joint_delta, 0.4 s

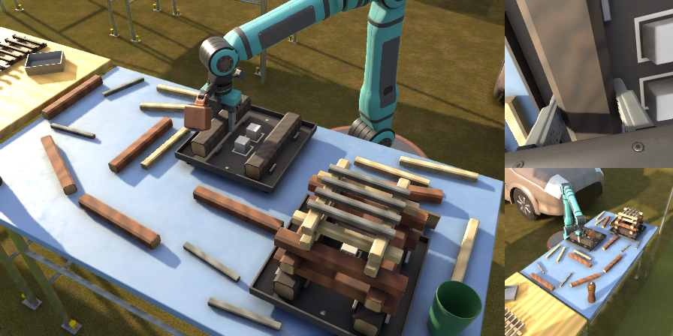R joints 39 2 103 0 75 -36, 531 -387 66, 0 0 -100, 7 100 0, 50. Base. Camera 1443 125 849, -67 -30 -68, -41 91 -1

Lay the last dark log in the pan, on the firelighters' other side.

R502502513505483501514 B500500500
